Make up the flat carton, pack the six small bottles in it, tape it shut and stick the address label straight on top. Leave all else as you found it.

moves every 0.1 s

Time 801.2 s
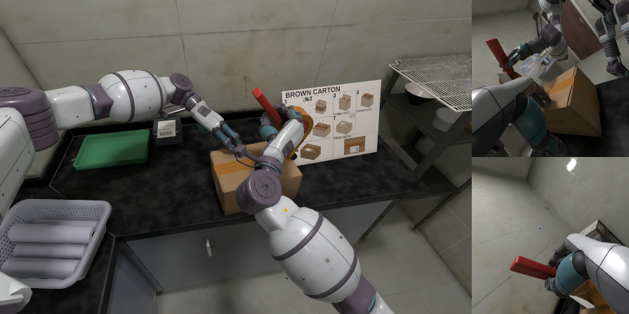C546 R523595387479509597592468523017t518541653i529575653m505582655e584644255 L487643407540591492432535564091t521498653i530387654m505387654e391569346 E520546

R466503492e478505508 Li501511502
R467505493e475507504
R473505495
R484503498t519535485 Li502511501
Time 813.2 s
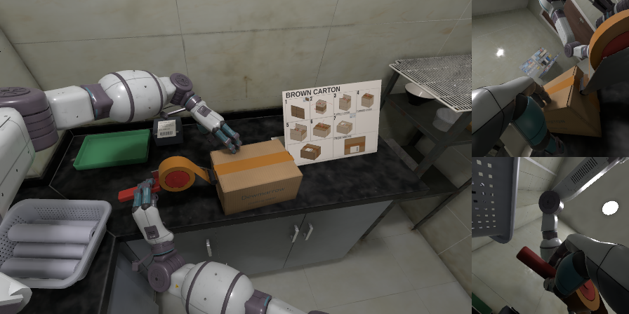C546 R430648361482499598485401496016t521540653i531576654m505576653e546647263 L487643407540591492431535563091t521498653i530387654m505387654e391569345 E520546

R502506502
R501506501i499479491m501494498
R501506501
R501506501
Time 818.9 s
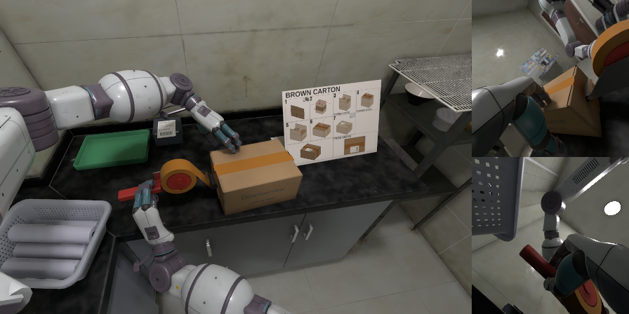C546 R429650361481500598484401497016t520540653i528578654m506575654e545649259 L487643407540591492431536564091t521498653i530387655m505387654e391569345 E520546

R506463501495501518500
R507463502495500518500 Li501511500
R507463502496500518500e495500500
R508463502496500518500e497497507
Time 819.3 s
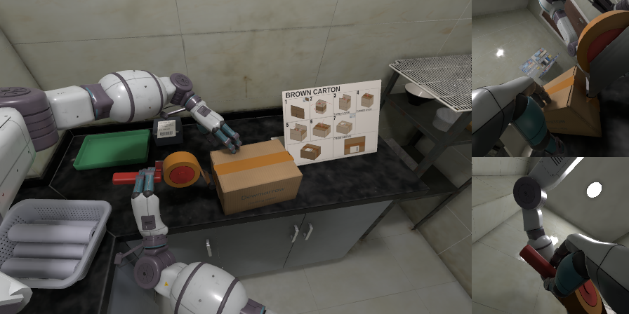C546 R432633361481503598513401506016t520540653i528578654m506575654e542650256 L487643407540591492431536564091t521498653i530387654m505387654e391569346 E520546

R510463501496501518500e498497506
R514464501495501519500e502496509 Li501511501
R517465500495501519500e504496510
R519465500496500518500e507493515
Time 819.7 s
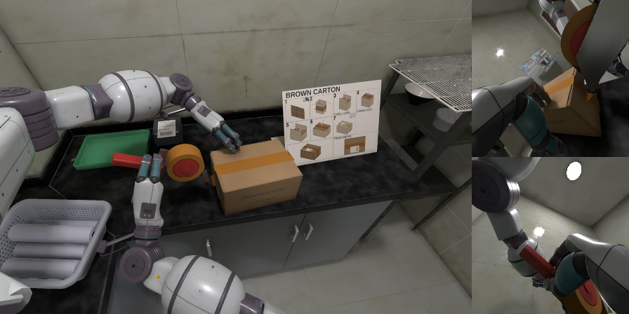C546 R437619361480505598540409513016t519540653i528577654m506576654e543649259 L487643407540591492431535564091t521498653i530387654m505387654e391569345 E520546

R518465500496500518500e505493513
R518464501496501518500e506490517
R519465500495501518500e507487522
R522465499495501518500e510487522
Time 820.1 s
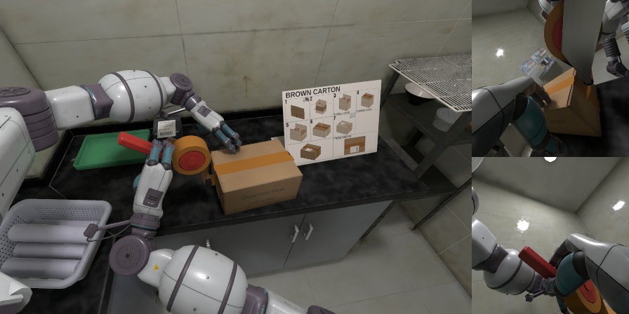C546 R445605361479507597562424519016t518541653i528577654m506576654e546645266 L487643407540591492431535564091t521498653i530387654m505387654e391569345 E520546

R526466498495501518500t498533486m500492497e511488519
R528466497495501518500e513486521
R529465497495501518500e515484523
R529466497495501518500e512485520 Li502512502
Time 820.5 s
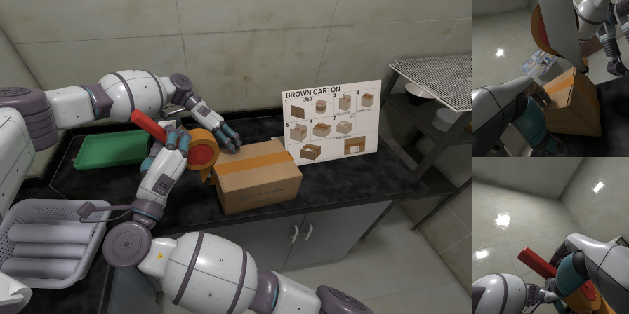C546 R455591360477508597580444524016t517541653i528577654m505577654e551640274 L487643407540591492431535564091t521498653i530387654m505387654e391569345 E520546

R529467497495501518500e511485520
R525471497496501516500e511483521
R521475498497501513500t501532487e510483521
R512485500498501507500e506488513
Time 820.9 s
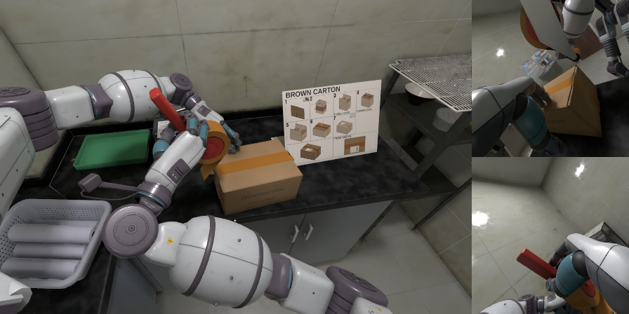C546 R465580358475509596590466526016t516541653i528576654m505578655e555634281 L487643407540591492431536563091t521498653i530387655m505387654e391569345 E520546

Re502495506 Li501511500
R500499501
Rt503532487
hold
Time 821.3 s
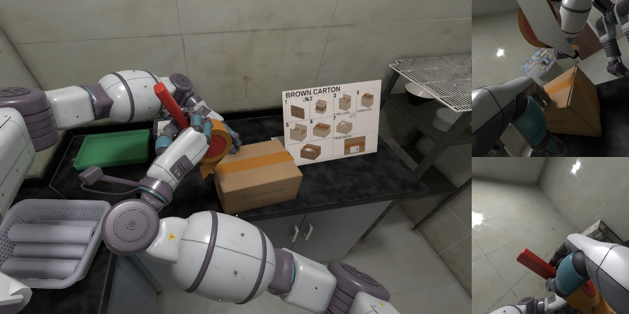C546 R467578358475509597591468526016t516541653i528576654m505578655e556633283 L487643407540591492431536563091t521498653i530387655m505387654e391569345 E520546

hold
R509500503500500500500 L499504500t500502500i501508501m500498500
R520499505499499501500t504533487e518500497 L499498500t500506500i501504501m500494500
R537498509498499502500e532499494 L499488500t500509500i501500502m500491500
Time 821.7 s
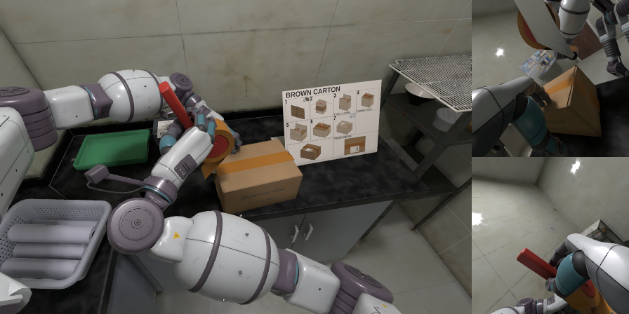C546 R469578358475509597591469526016t516541653i528576654m505578655e559633282 L487643407539592492431535563092t521499653i530387655m505386654e390568345 E520546

R549497511498499503500e542498491 L499477501t501511499i501496502m500489500
R556498511497499503500e548498487 L498466506t501510499i500488500m500489500
R558499511497499503500e549497484 L497463511t500507499i499487498
R558499511497499503500t505533487i501478491e549495483 L494464516501498501500t500504499i499488497
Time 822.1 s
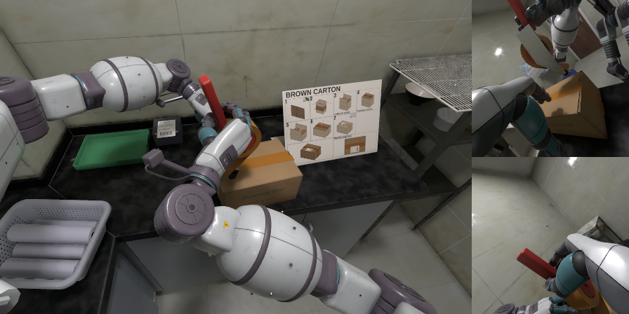C546 R490577363473512595592475530016t517541653i528577654m505578655e576633277 L485631409538592494431533564118t522512652i531378656m505371654e388562345 E520546

R558499512497499503500e549493481 L492471516502494502500
R558500512496499503500e548493480 L490484511504489503500
R557500512497499503500e546491479 L490495504506485503500
R557500511497500503500e546489477 L490501498507483503500
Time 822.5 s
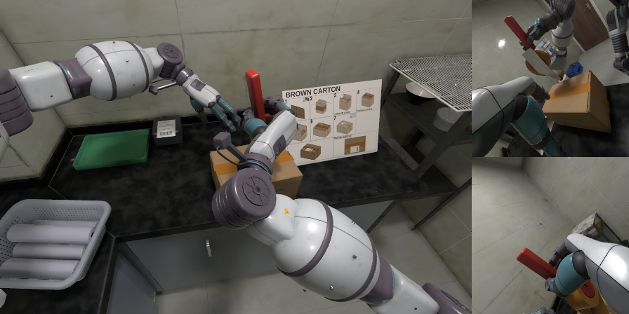C546 R510578368471516594593481532016t517541653i529576654m505578655e595630268 L482623414535594501423528558119t522513652i530372654m505370654e382557342 E520546

R558500511497500503500e545487476 L490503497508482503500
R558499511497500504500t506533487m500490496e544485475 L490503498508482503500
R558501512496499504500e542484474 L490506498508481503500
R558501512496499503500e541483474 L491505499508481504500
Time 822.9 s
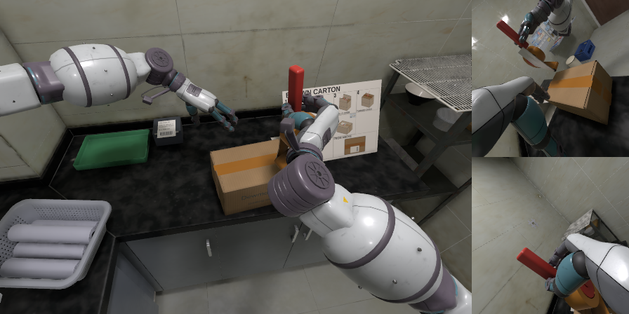C546 R533578373469518593593488534016t517541653i529576654m505577655e613624259 L478625414528594519410518540119t522514652i530372654m505370654e370554334 E520546

R558503512496499503500e539482472 L491504498508482504500
R556509511497500503500e536483470 L491505498508482504500
R554513511497500503500e532484469 L490504499508482503500
R550524510497499502500e527488468 L491505498508482503500
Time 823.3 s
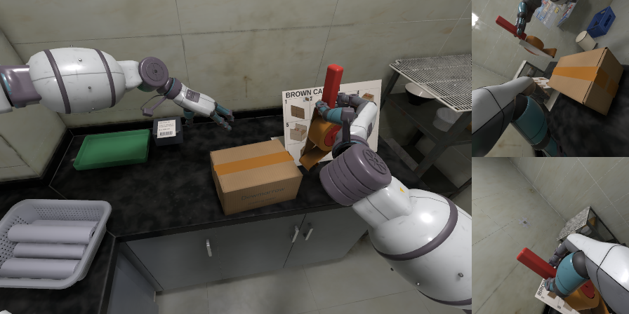C546 R558582379466521592593495536016t518541653i529576654m504577654e628617247 L474626415513592536401509514119t522514652i530372654m505370654e362549328 E520546

R548530510497499502500e523492468 L491506498507482504500
R543532509497499502500t507533486m501491496e518493471 L493504499507483504500
R539530508497499502500e515492475 L494503499507484503500
R531529507496498501500e514490479 L494504499507485503500
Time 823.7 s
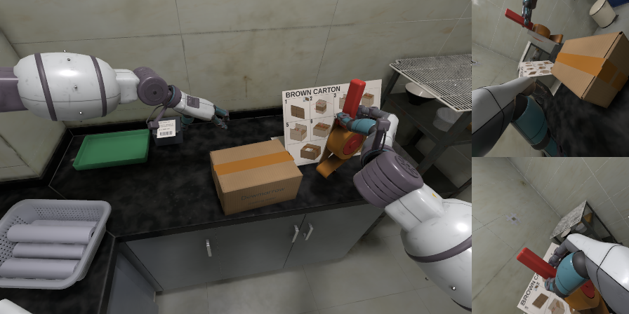C546 R576593382463523590593500538016t518541653i529577654m505577654e635614235 L470628415499589546401503490119t522514652i530372654m505370654e359545325 E520546

R525527505495495499500e516486483 L493505499507484504500
R517522504493491497500e519479487 L492505500507484504500
R509520503491487495500e522473491 L491506500507483504500
R503517502490485494500e522467496 L491505501508482504500
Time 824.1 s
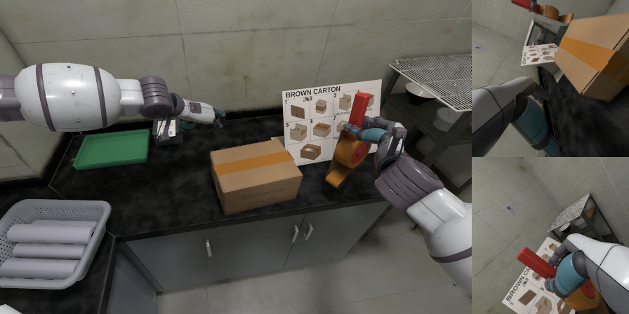C546 R583604384454532583588501548016t518541653i529577654m505577654e642607230 L466629415483584552405500469119t522514652i530372654m505370654e358548323 E520546

R500517501489484493500 L492505501508483505500
R500517501489484492500t508533487 L492505501507487507500
R500517502490483491500 L491505501504494511500
R500518502491483491500 L491506500501501514500
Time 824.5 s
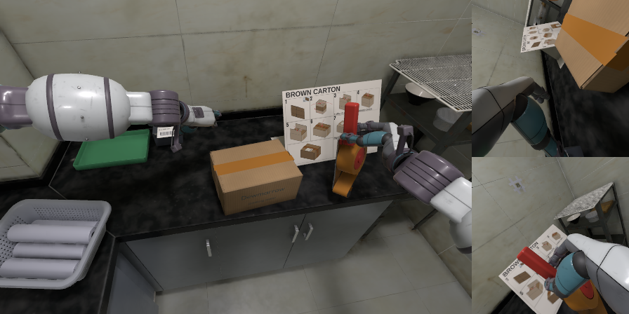C546 R583611384443545569578501563016t519541653i529577654m505577654e650594230 L463630416469578555412498453119t522514652i530372654m505370654e360551325 E520546

R501517502491483490500 L491505501499506516500
R500517501491483490500 L490506501497508518500
R500516501492483489500e510462516 L490505501497509518500
R499517502492483489500 L491505501496509518500
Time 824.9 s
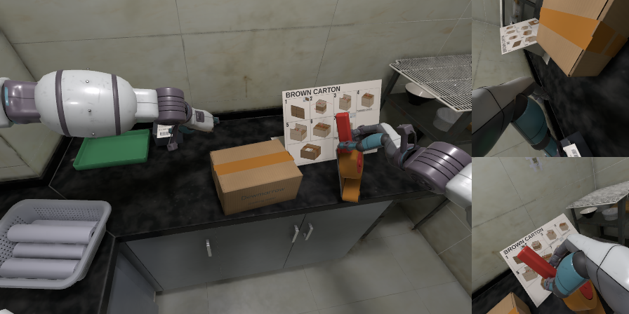C546 R583620384436561546559501581016t519541653i529577654m505577654e654581234 L458632416455569557411474462119t522514652i530372654m505370654e363549328 E520546

R499517502493483488500 L490505501496509517500
R499517502494483488500 L491505501496509517500
R499517501494484488500 L491506500497510517500
R498517502495484488500 L491505500497510518500
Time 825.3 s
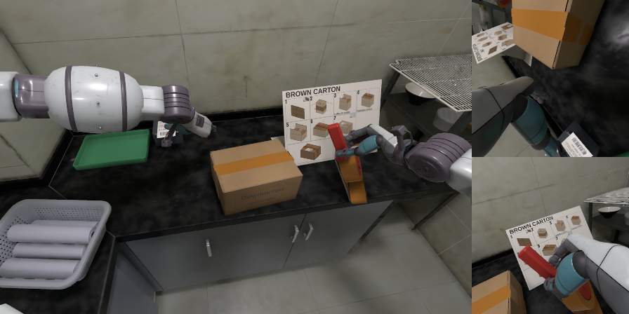C546 R583627384437572529542500591016t520541653i529577654m505577654e655570242 L454634417448561560415454474119t522514652i530372654m505370654e366548332 E520546

R498517501496484487500 L489506500496509518500
R499517501497483487500 L490507501496509518500e512494510
R499516501497483487500 L491509501497509517500e512494510
R499517501498484487500 L490509501497509517500
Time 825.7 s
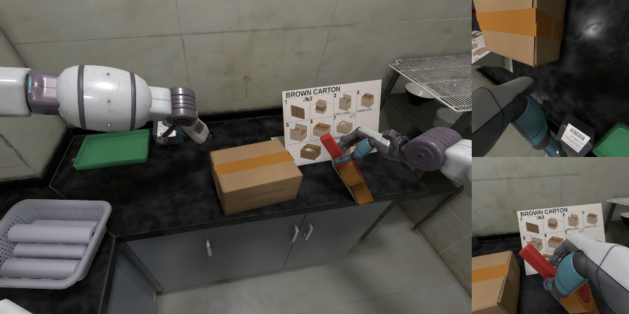C546 R583635384446584510518500598016t521541653i529577654m505577654e654564250 L450636418443549566428431489119t522514652i530372654m505370654e371546335 E520546

R497519500498484486500 L490512499496509517500
R498517501500485486500 L490510500497509518500
R498517502501485486500 L490510500497509518500
R498521500501486485500e492499516 L489511500497509517500
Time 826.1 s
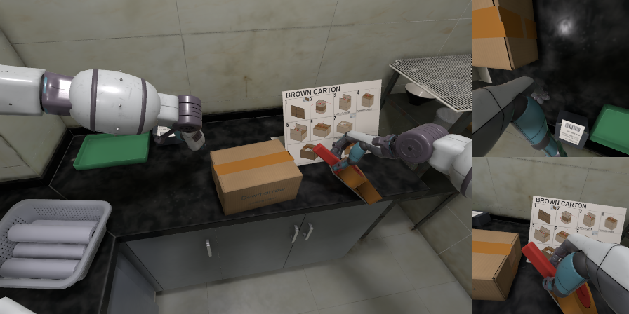C546 R582643383462592498497500600016t523541653i529578654m505576654e651564257 L445641418441538571446416501119t522514652i530372654m505370654e375546339 E520546

R498522500501488484500e492497517 L489510501497509517500
R497524500502491483500e493498515 L489510501497509517500
R497529500503495482500e492504514 L490511500496509518500
R496530500504498482500t501532487i500475490e492508512 L489510500497509518500
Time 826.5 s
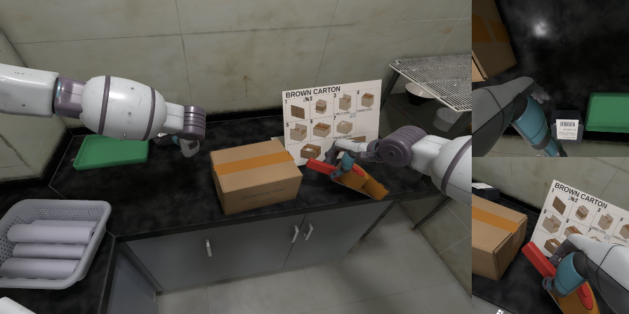C546 R582654383484599496484501599015t524541653i529579654m505575654e647564263 L441644418443528577468406511119t522514652i530372654m505370654e379546342 E520546

R497528499504499483500e492510510 L490509501497509517500
R497526499504499485500e492514508 L488514502497508516500
R498524499504500486500e492515507 L488518506497507513500
R497520500504500489500 L489522509498505509500e507515503
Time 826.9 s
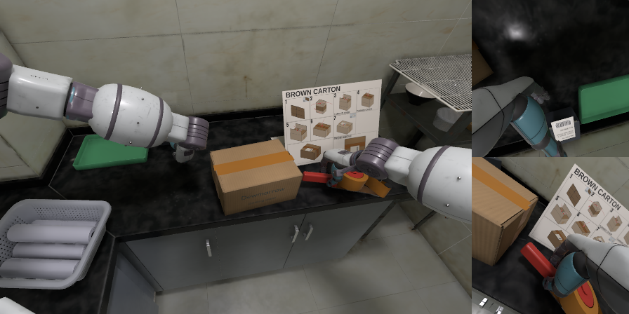C546 R582664383506600501483500599015t523541653i530579654m505576653e644568267 L437649420448519583491402517119t522514652i530372654m505370654e384547345 E520546

R498517500503500492500 L490522511499502505500e503519500
R499510500502500495500t500532487m501494498 L493517508
hold
R500502499 L500503501m500496499
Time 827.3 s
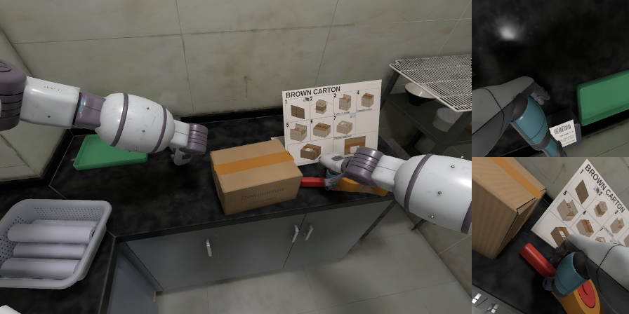C546 R582669384514599504484499599015t523541653i530578654m505575653e642572269 L434655423448518584496402519119t522514652i530372654m506374655e385553345 E520546

R500502501499499500500 Lm500494499
R500501501 Lm500493499
Lm500492499
R500500501500500499500 Lm500491499
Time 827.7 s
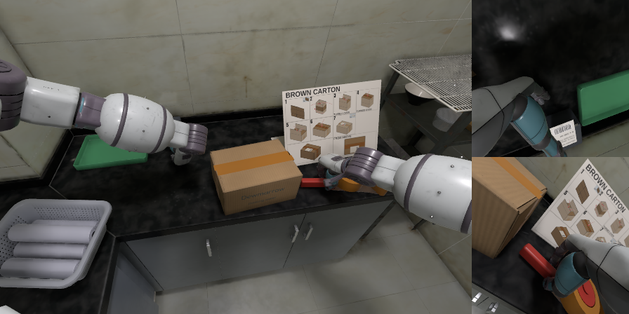C546 R582669384514599503483499599015t523541653i530578654m505575653e642572269 L434655424449518584496402519119t522514652i530372654m506375655e385553345 E520546

Lm500490498
Lm500490498
Lm500489497
Lm499488497
R500500501500500499500t499532487 Lm499488497
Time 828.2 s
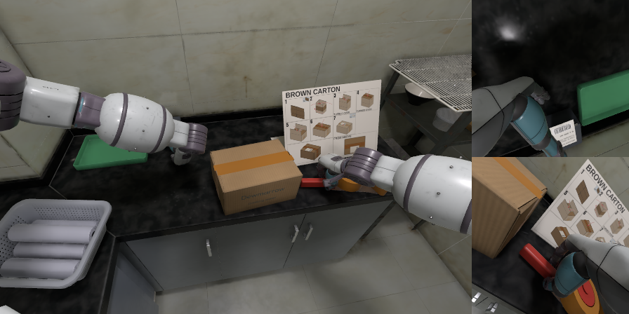C546 R582669384515599504484499599015t523541653i530578654m505575653e642572269 L434655424449518584496402519119t522514652i530372654m506373655e385553345 E520546

Lm499487497
hold
Lm499487497
R500501501500500501500t500522493i500484495m500496499 Lm499487496
Rt500505499i500496499m500499500 Lm499486496
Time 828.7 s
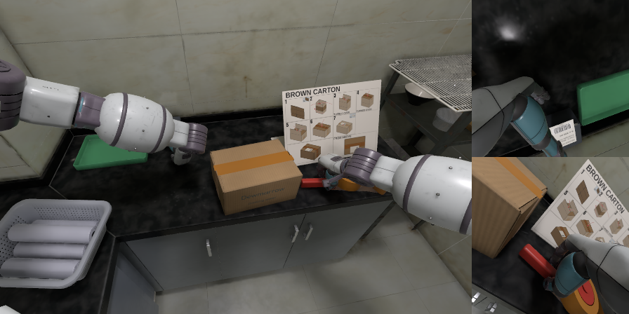C546 R582669384516599504484498599016t522541653i530578654m505576653e642572269 L434655424448518584496402519119t522514652i530372654m506372655e385553345 E520546

Rt500499500i500501500m500501500
R500501501499499500500 Lm499486496
Ri500501500m500501500 Lm499486496
Rt500500499i500501500m500501500 Lm499485496
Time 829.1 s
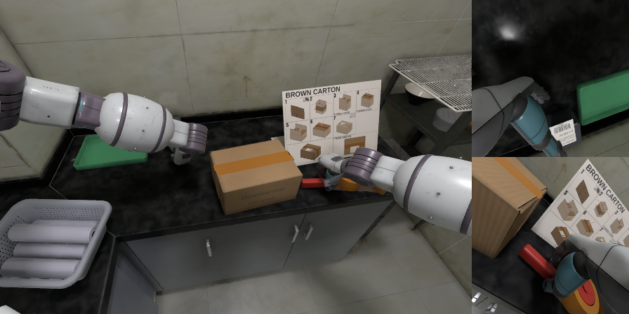C546 R582669384515599504484499599020t522538653i530580654m505577654e642572269 L434655424448518584496402518119t522514652i530372654m506371655e385553345 E520546

Rt500497500i500504500m500504500
Rt500491500i500509500m500509500
Rt500487500i500512500m501511500
Rt500491500i500508501m501508501 Lm499485496
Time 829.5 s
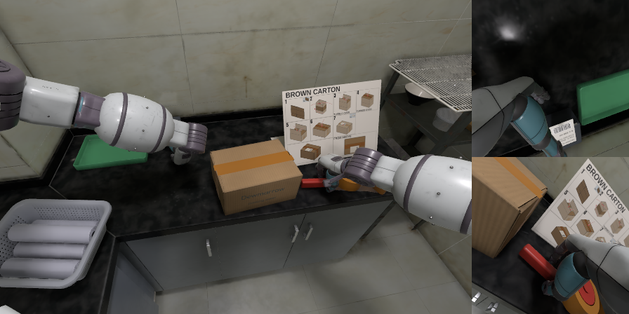C546 R582669383515599504484499599031t522533653i530586654m505583654e642572269 L434655424448518584496402518119t522514652i530372654m506371655e385553345 E520546

Ri500503501 Lm498484496
Ri500499500
Ri500498500
Ri500498500
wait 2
Lm500500499
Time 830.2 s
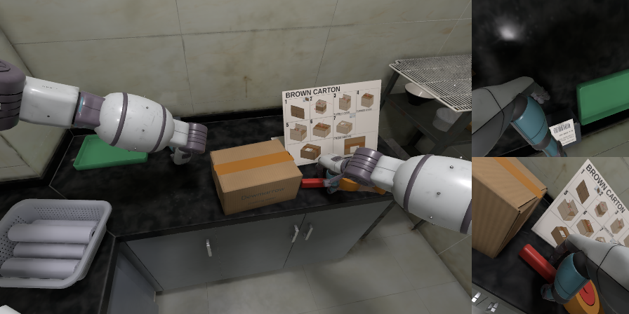C546 R582669384515599504484499599043t522526653i530589655m506589655e642572269 L434654424448518584496402518119t522514652i530372654m506370655e385552345 E520546

Li499499499m500505500
Li496499499m500538492
Li493498499m501564466
Li493496498m502563445
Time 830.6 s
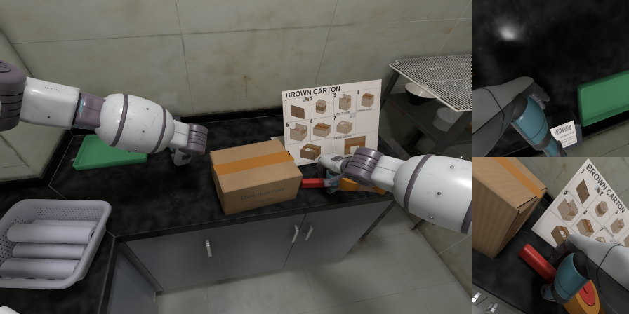C546 R582669383515599504484499599043t522526653i530589655m506589655e642572269 L434655423448518584496402519109t522514652i527375655m506395652e385553345 E520546

Li497496498m501535453
Li497498499m501511471
Lm501503491
Lm500501494
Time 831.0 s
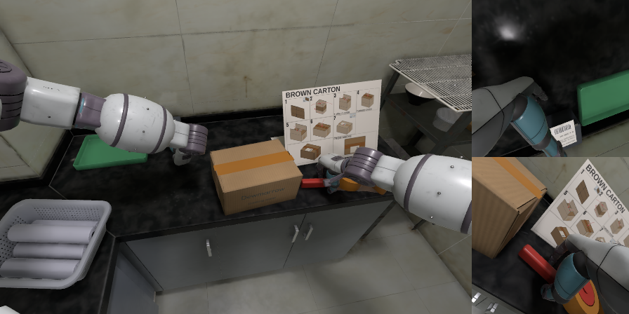C546 R582669383515599504484499599043t522526653i530589655m506589655e642572269 L434655423448518584496402518086t522514652i522370653m508446596e385553345 E520546

R499500500 Lt500493502i500502501m500500497
R500493500499500501500 Lt500490502i500505502
R500484499 Lt500487501i500508502
R501471499 Lt500488500i500510501
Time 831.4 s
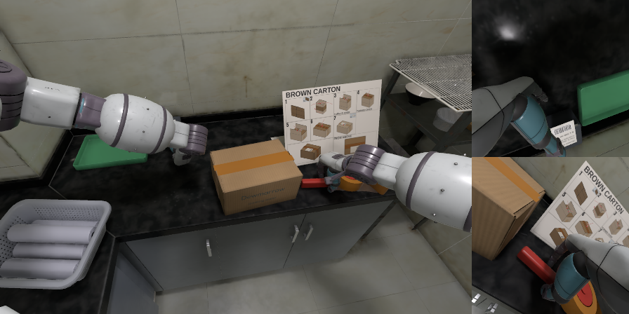C546 R583666383514599503484499599043t522526653i530589655m506589655e642570268 L434655423448518584496402518073t522504654i522376655m508446593e385553345 E520546

R499465498e507479497 Lt500491499i500509500
R499461499500499501500e507477497 Lt499491500i499508499
R500466499e506480498 Lt499490500i499508499
R500480499 Lt500489500i500509500
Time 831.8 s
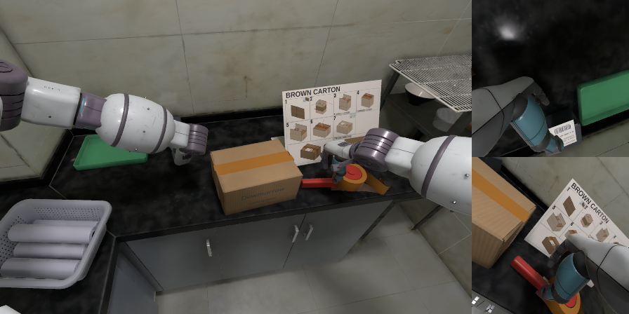C546 R582652383514599503483499599043t522526653i530589655m506589655e645562267 L434655424448518584496402518055t521492653i521388655m508446593e386553345 E520546

Lt500489500i500510500
R500500501 Lt500490500i500510500
Lt500491500i500511500
Lt500492500i500511500
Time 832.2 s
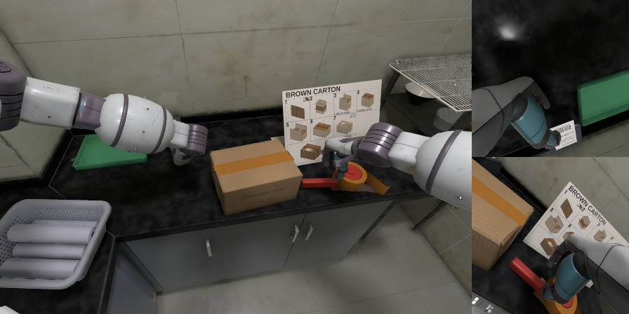C546 R582649383514599503483499599043t522526653i530589655m506589655e646561267 L434655423448518584496402518038t521480653i521399655m508446593e385553345 E520546

Lt500492500i501511500
Lt500491500i501511500
R500500499 Lt500499500i500504500
Lt501488497i502514497m500500497
